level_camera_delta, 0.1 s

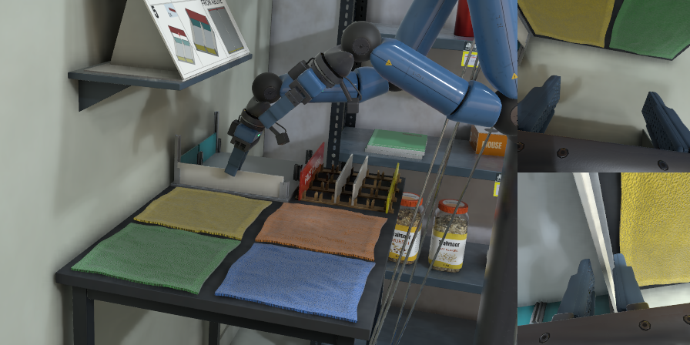R -35 508 1667, -33 94 9, -26 0 -96, 24. L 48 298 1361, -68 71 19, -27 -1 -96, 94. Base. Camera 1395, 2 30 96, 100 -6 0

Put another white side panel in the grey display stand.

R514473501500496499500 L501500500 B500500500
